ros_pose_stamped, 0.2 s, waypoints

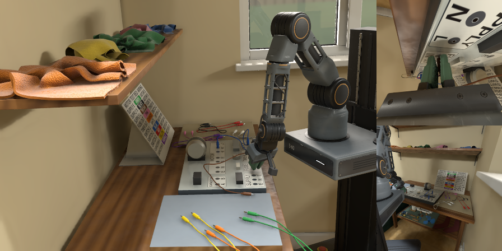R 340 -45 63, 4 -55 -83, 100 9 -1, 9. Base. Camera 1025 1191 676, -32 -90 -31, -93 35 -6
pose: {position: {x: 0.3397, y: -0.0450, z: 0.0628}, orientation: {x: 0.644, y: 0.708, z: -0.199, w: 0.210}}
gripper: {position: 0.0092}
base: {forward: 0.0000, left: 0.0000, turn_left: 0.000}

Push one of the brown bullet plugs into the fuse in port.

pose: {position: {x: 0.3397, y: -0.0450, z: 0.0528}, orientation: {x: 0.645, y: 0.709, z: -0.196, w: 0.208}}
gripper: {position: 0.0000}
